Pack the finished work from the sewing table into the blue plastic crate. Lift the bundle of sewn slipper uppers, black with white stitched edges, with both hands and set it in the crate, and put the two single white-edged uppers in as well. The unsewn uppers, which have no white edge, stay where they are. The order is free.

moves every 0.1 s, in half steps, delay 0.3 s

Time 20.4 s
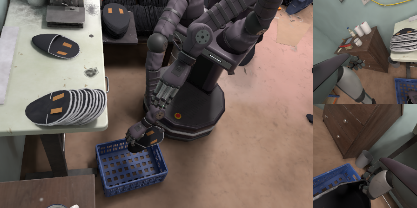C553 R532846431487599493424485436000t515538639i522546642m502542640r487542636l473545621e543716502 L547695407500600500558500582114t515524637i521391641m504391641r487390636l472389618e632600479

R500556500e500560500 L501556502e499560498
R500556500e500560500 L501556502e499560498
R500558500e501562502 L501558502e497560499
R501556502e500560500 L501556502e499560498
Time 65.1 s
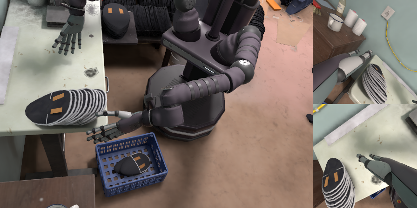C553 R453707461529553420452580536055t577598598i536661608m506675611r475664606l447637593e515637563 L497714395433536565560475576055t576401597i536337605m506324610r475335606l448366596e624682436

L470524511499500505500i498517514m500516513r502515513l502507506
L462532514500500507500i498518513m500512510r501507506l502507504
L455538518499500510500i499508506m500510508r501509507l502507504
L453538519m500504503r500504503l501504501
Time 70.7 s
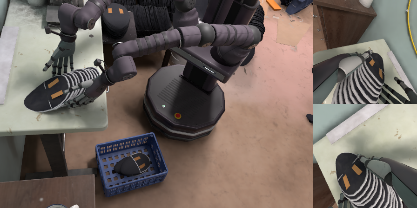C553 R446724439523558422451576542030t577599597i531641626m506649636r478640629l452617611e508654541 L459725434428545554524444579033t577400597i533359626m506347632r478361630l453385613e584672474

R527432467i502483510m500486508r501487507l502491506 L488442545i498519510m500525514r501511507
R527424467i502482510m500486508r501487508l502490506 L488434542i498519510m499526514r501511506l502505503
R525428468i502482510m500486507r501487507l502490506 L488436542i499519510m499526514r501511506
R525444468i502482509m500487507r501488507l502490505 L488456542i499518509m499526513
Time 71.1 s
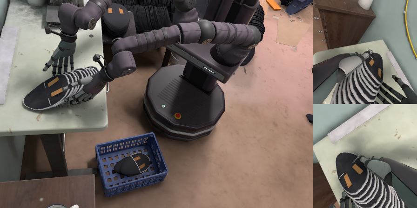C553 R447720438523559423451576543028t577599597i531639628m506646637r479638631l453616612e509653540 L458720435428546552523445580029t577400597i532362628m506350634r479362631l453386614e584669476

Ri502482509r501488506 Lm500526513
Ri502483508 Lm502528513
Ri502484507 Li496506503m503529513r502510505
Rm499491504 Li495503502m503529513l501501500
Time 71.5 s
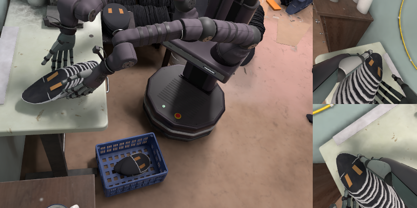C553 R447712437523559422451576543024t577599597i532634631m506642640r479634633l454612615e511651540 L458712436428546552523445580022t577400597i535374635m504352636r478365632l453388615e584667477

Rm499492503r500492504 Li495501501m503530513r503509505
Rm499493503r500493504l500496502 Li495500500m504530513l500498499
R524494474m498494503r500494503 L495500534i495499500l499498499
R537488468488494496500m498495503r500495503l500497501e494506501 L507494526510506505500i495497499m505530512l499498499
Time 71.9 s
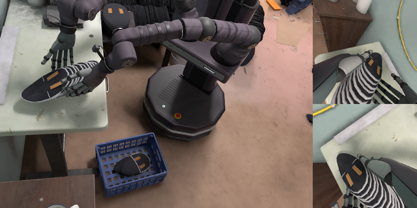C553 R447711437524558422451577542021t577599597i532632632m506639641r480631634l454610616e511651540 L458712436428545553523444579021t577400597i534375635m503354638r478366633l454390615e584667477

R554484458488490496500i501487505m498496502l500497501 L524488516510502505500i495496499m505530512
R574478448490484495500i501488505r499495502l500498501 L546482507510498505500i495496498m505531512
R591476442490478495500m499497502r499496502l500498501 L564478501508492505500i496496498r503506503
R612474439490472495500i501489505m499498501l500498501 L582478497508486505500i496496498m506531512
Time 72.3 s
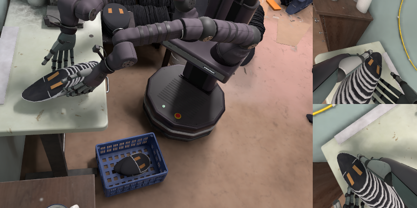C553 R449710435524557422451577541021t577599597i532631632m506639641r480632635l454610615e511650540 L459712436428545553523443579021t577400597i532372634m503356639r478367634l453388614e586665476

R630474437490468495500r499496502l500498501 L598476496508480505500i496496498
R646474437491464494500i501489505m499498501 L614478494508476505500i496496498r502504502
R655476439491460494500i501489505l500498501 L622478496508472505500i497496498m506531512r502504502
R662480439493456492500i501490505m499498501l500498501e514494489 L627482498506468506500i497496498r502503502
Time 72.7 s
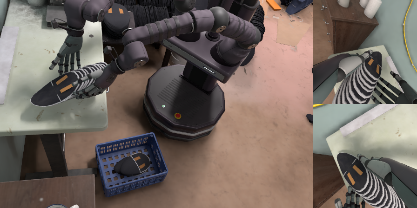C553 R462707429533557425447577535022t577599597i532632632m505641640r479633634l453612615e513648539 L471709432423545545515443581022t577400597i531369633m504357639r479368634l453387614e596649477

R665482444493456492500r499495502 L628484499506466506500
R667484448493454492500m500498501l500498501 L627486500506466506500i497497498r501503501
R666488450493454492500 L627488500506466506500
R667498452493454492500r499495503 L626498499506466506500i498499499m504531511r500502501
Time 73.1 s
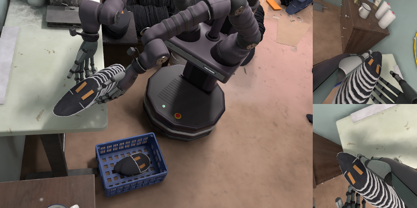C553 R480705423545557431442577525023t577599597i532633631m505642640r479634633l453612614e516645538 L489706428416544532501443582023t577400597i531368632m505357639r480368634l453387614e604636483

R667510455493454492500m500498502 L624512500504468507500i501501500r499501500
R663532460495458491500i502488506e508516467 L617534499504470507500i503502501m501530511r498500500
R658552463495460491500e504524465 L609556502504474507500i503502501r498498499
R643578469497466490500l500498502e499530463 L595580503504478507500m499528511r499497499
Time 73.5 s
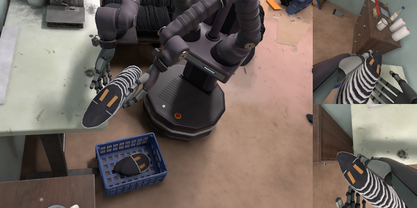C553 R506704417561557445438577511024t577599597i532634631m505642639r479634633l453613614e520644535 L513706423411544510481442579023t577400597i529365630m510359640r481370635l453387614e614624498

R629596473497472490500m500497501e498534462 L584600503504484507500r499497499
R613616478497478490500e495540461 L569618505504490507500m498528511r500498499
R597628486498484492500i502486507e492544460 L555630509504496507500i501501501m498528511
R583638490r499493504l501497501e491550461 L540636511503500505500m498528511
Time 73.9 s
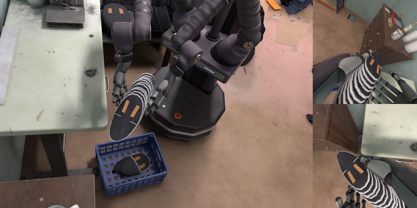C553 R525715413570557456437578500024t577599597i532634631m505643639r479635633l453613615e521646530 L531716421410544495468442575023t577400597i532366631m509359640r479367634l453387614e614622504

R570642495 L527640514503504505500m498527511
R557646498497496490500m500497502 L517644516503508505500e468564393
R548648501498500489500 L510646517504510507500i501502501m498527511e464576391
R542648503499502491500l500498501 L504648518506512506500e460588391
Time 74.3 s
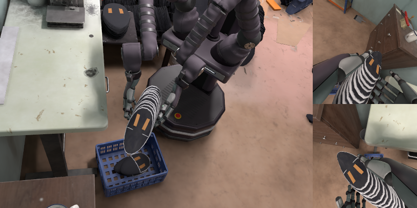C553 R535736412572557461437578498024t577599597i532633631m505643639r479635633l453613614e520652524 L540737420411544491463442572023t577400597i532366631m507358640r479366633l453387614e609627494

R535648504498504492500 L497648518504514507500e457600395
R531650505498506492500 L493648519504516507500i501502501e458610399
R527650507498508492500r499493503 L491648520504518507500e462620406
R525650506498508492500 L489648521504518507500i500502501e466626413
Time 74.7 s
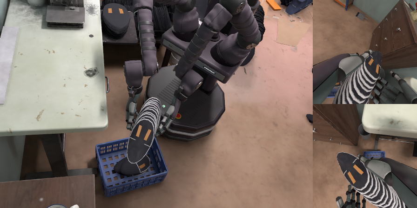C553 R539759413572557460438579499023t577599597i532632632m505642640r479635633l453613614e520660518 L544760421411545493464441572023t577400597i533366631m505358640r479366633l453387614e602639481

R523650507498510492500i502488505l501497501 L488648519504520507500m502528511e470634420
R523650507498512492500r499493504 L486648520504520507500i499501501e476638426
R521650508498512492500m501498501 L486648520504522507500i499501501m503528511e482644432
R520650509498514492500i502490504 L485648521504522507500e489646439
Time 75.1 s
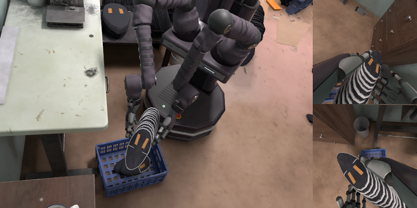C553 R539782415570557457438579503023t577599597i532632632m506642640r479634633l453613614e521670511 L545784422411546499468440574023t577400597i533367631m504357639r479366633l453387614e594657470

R517650508496516493500m500499500 L483648522504524507500i499501501e498652443
R517650508496518493500 L480648521504526507500i498501501m503528511e505654450
R515648510496520493500i501490505 L480648521502528508500i498501500e512656458
R512648512496522493500i501491505r498492504l500497502e517586478 L480648524504530507500m503528511e518658468
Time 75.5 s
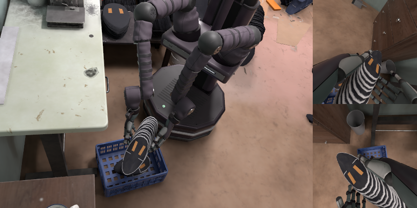C553 R539806417567557452439579509022t577599597i533632632m506642640r479634633l453613614e524684504 L545807424412546506474440575023t577400597i533367632m504357639r479366633l453387614e591678462

R510646513496524493500e536628478 L478648525504532507500e523658477
R510646513495524491500e539632483 L477642523504532507500i498500500m503528511e532656480
R520656521495526489500m500501500r500492504e545646489 L479636522504532507500e539650488
R522642521495526489500i501495502e547640493 L479620522503532505500i498501501m503527511
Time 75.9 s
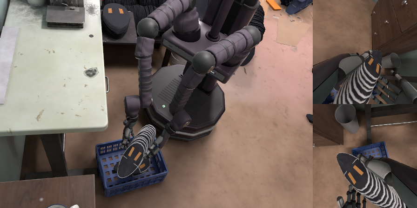C553 R535827418560558444439578515021t577599597i532630633m506642640r478635633l452614613e530698499 L544830426413546517483439578023t577400597i533367631m505358640r479366633l453387614e591701457

R514612512493526492500i501493503l502496503 L476602522503530505500
R513596511493524492500i501493503r501491504 L477584521503528505500m504528511
R513576506493520492500i501493503r501491505l502495503 L479568520503524505500
R511546498i500492504 L481542519
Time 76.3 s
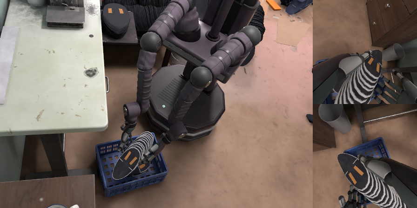C553 R534848421553557437443579523023t577599597i533632632m506643639r478635632l452614614e537716496 L543850428416546530494439579024t577400597i532366631m505357639r479366633l453387614e596722456

Rr501491505l502496502 Li498501501
L487508517m503529512
Rm500498501 L489502516504508507500m502530512
Ri500490506 L490500518
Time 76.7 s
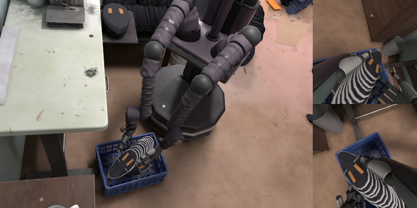C553 R534858424548557433446579528025t577599597i533634630m506643639r478634633l453612615e541726497 L542859429419546536500439579024t577400597i532367631m506356639r479366633l453387614e600731457

Rr502492504
Ri499489506
Rl501498501
Lm501530512
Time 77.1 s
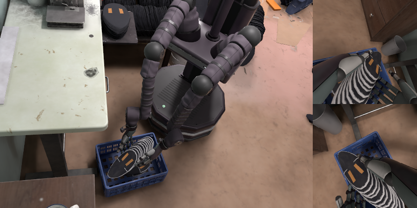C553 R534859424548557433446579529025t577599597i533635630m506643639r478634633l454612615e541726497 L542859429419546536501439579024t577400597i532367631m507357639r479366633l453387614e601732457

R512498486i499488506e489514509 L489504516e504516500
R512510486l501498501e489526509 L489514516e504526500
R512524486m500498501e489540509 L489528516m501531512e506540499
R512538486e489554509 L487542517e508554498
R513552487l501499501e490570511 L487556517e511570498
R513564487e490584515 L487570517e514584501
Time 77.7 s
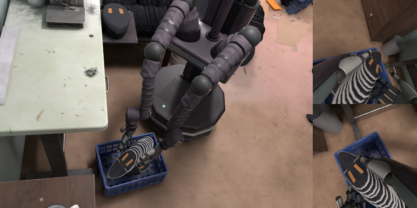C553 R534860424547557433446579529024t577599597i533634631m506643639r479634633l453612614e541728497 L542861429419546536501439579024t577400597i532367631m506357639r479366633l453387614e600734457

R515562486i499488506r502492504e489582513 L489568516e513582499
R515562486e489580513 L488566514i499501500e513578499
R513558487i498488506r502492504l501498501e490574511 L489560516e511572498
R513556487e488572512 L487558517i500501500e511572498
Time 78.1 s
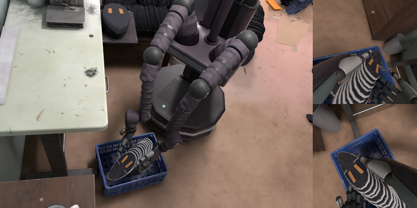C553 R534869424547557433446579529024t577599597i533634631m506643639r479634633l453613614e542739498 L542870429419546536501439579023t577400597i532367632m506357639r479366633l453387614e601745458

R513552487i498487506e487568510 L487554517e510566497
R513550487e489566509 L489554516e510566497
R513550487e489566509 L489554516e510568497
R514550484r502492504l501498501e489566509 L488554514m501531511e510568497
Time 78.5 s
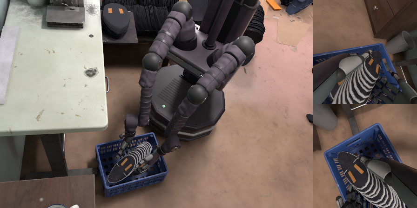C553 R534879424547557433446579529024t577599597i533634631m506643639r479634633l453613614e542748498 L542880429419546536501439579023t577400597i532367631m506357639r479366633l453387614e601754458

R513550487e487566510 L486554516e510566497
R513552487e487566510 L486556516i500501501e510568497
R515552486e487568510 L487556517e510570497
R515550486e489566509 L487554517m501529511e510566497
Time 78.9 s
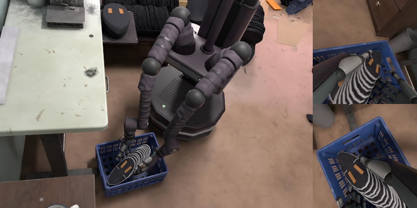C553 R534888424547557433446579529023t577599597i533633631m506642639r479634633l453613614e542757498 L542889429419546536500439579023t577400597i532367631m506358639r479366633l453387614e601763458

R515550486e489566509 L487554517e510566497
R515546486e488560507 L487548517i500499500e507560496
R515538486i498488506e488550503 L487540517m501528511e503552493
R515524486 L487526517e503538493
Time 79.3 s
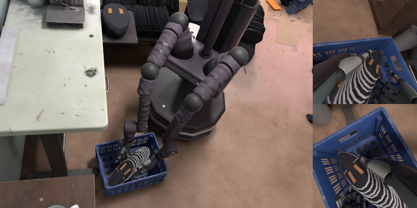C553 R534897424547557433446579529023t577599597i533633631m506643639r479634633l453613614e542766498 L542898429419546536500439579022t577400597i532368632m506359640r479366633l453387614e601772458

Rl501497502 Le506524494
Lm501528511
hold
Li500501500
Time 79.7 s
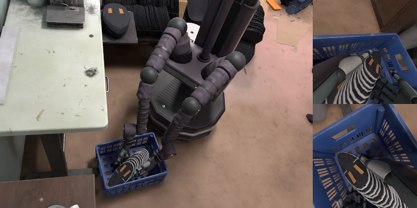C553 R534904424547557433446579529023t577599597i533633631m506642639r479634633l453613614e542771497 L542905429419546536500439579023t577400597i532367632m506358640r479366633l453387614e600777458

hold
Lm501528511
Ri497489506 Lm501527511
R512494488i500507496m499520485r500512493l498511493 L489498513i502483488m501502503r498482487l496485489
R509494492i502522484m499536467r499526480l495522482 L493498511i504470474m501489494r496472477l494476479
R503496498i503527476m500530471r498530472l495522479 L498498504i504472473m501486491
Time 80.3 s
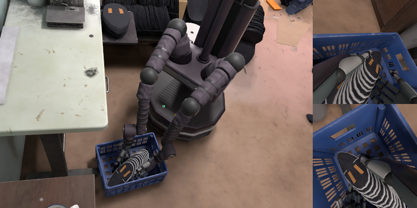C553 R534904424547557433446579529023t577599597i532633631m506642639r479634633l453613614e542772497 L542905429419546536500439579023t577400597i532367631m506358639r479366633l453387614e600778458

R494498509i503520478m501513485r498521475l495516480 L508498493i502487485m501485487r498487485l497490488
R488498514i502509489m501501499r498508490l498505493 L512498488i500498497m501485486l499497496
R488498514r498500499l499502497 L513498487m500484482
R489498513i501500499r499499501 L512498488
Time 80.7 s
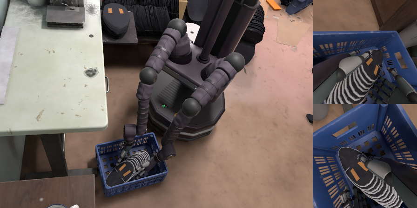C553 R535904423549554432447581526054t577599597i535661608m506676609r477665606l448636595e540772498 L541905430419544539503438578047t577400597i537336604m506341629r475338610l447364593e601778457

R491498512 L510498489m499495493
R492492510 L508492490
R495482508 L506482494
R498464504 L503464498
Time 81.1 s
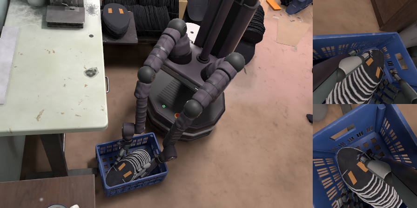C553 R533903425549554431448581526055t577599597i536662605m506676610r475666605l447637592e538771499 L543905428419543539504437578053t577400597i536337605m506327614r475338610l447362592e603779455

R499446503 L502446499
R500426500 L500426500e477424486
R498408501 L500408500e476408484
R499390503 L500390500e476388487
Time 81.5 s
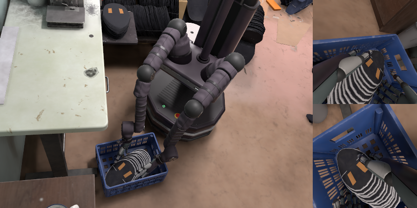C553 R532899426549553431448581526055t577599597i536662605m506676610r475665605l447637592e537766498 L543901427419543539504437578053t577400597i536337605m506328616r475338610l447362592e603774453

R499376503 L502376499e481374488
R499368505 L503368498
R499364505 L503364498
R497368507 L503368498e504372495
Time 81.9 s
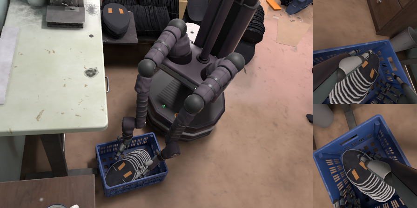C553 R532887426549554431448581526055t577599597i536662605m506676610r475665605l447637592e537755495 L544888427419543539504437578053t577400597i536337605m506328616r475338610l447362592e600763452

R497378507 L503380498e507386500
R497396507 L503396498e509402504
R498416504 L505416497
R498438504 L503436498
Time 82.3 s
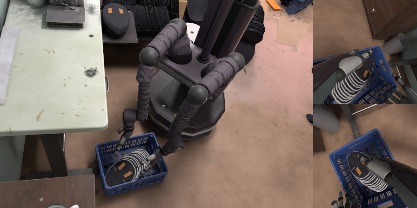C553 R531864427549554431448581526055t577599597i536662605m506676610r475665605l447637592e536730496 L544865426419543539504438578053t577400597i536337605m506328616r475338610l447362592e599738451

R499462503
R499480503 L500480500
R500492500500500500500
hold
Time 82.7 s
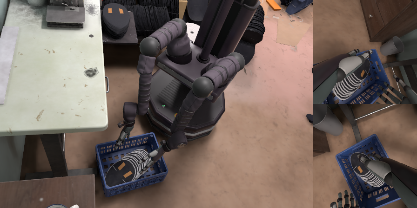C553 R531853427549554431448581526055t577599597i536662605m506676610r475665605l447637592e535720499 L545854426419543539504437578053t577400597i536337605m506328616r475338610l447362592e600727451

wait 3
R498498501
L498500501
hold
hold
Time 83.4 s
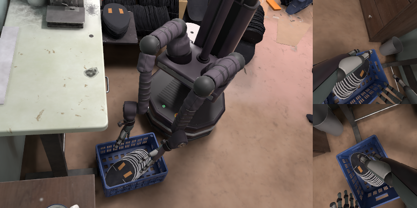C553 R531852427549554431448581526055t577599597i536662605m506676610r475665605l447637592e535719500 L545853426419543539504437578053t577400597i536337605m506328616r475338610l447362592e601726451

hold
hold
hold
hold
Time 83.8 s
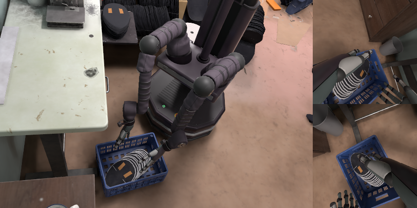C553 R530852427549554431448581526055t577599597i536662605m506676610r475665605l447637592e535719500 L544853426419543539504437578053t577400597i536337605m506328616r475338610l447362592e601727451

hold
hold
hold
hold
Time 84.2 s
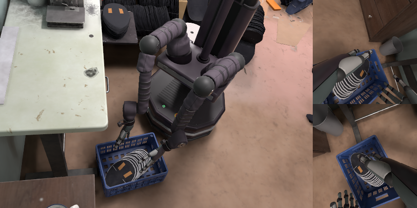C553 R530852427549554431448581526055t577599597i536662605m506676610r475665605l447637592e535719500 L544854426419543539504437578053t577400597i536337605m506328616r475338610l447362592e601727451

hold
hold
hold
hold
